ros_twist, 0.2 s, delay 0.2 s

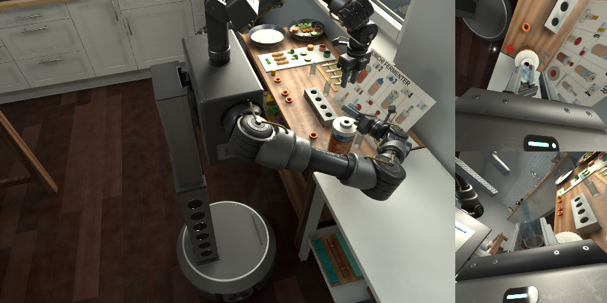R 539 0 244, -34 94 0, 78 29 -55, 36. L 537 40 343, 0 0 -100, 96 27 0, 35. Base. Camera -103 -843 1099, 12 66 -74, 97 -24 -5

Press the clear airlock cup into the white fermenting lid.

right_twist: {linear: {x: -0.003, y: -0.001, z: -0.001}, angular: {x: -0.67, y: 1.85, z: 0.00}}
right_gripper: {position: 0.020}
left_twist: {linear: {x: -0.032, y: 0.223, z: -0.084}, angular: {x: -0.01, y: -0.03, z: 0.06}}
left_gripper: {position: 0.045}
cmd_vel: {linear: {x: 0.000, y: 0.000}, angular: {z: 0.00}}
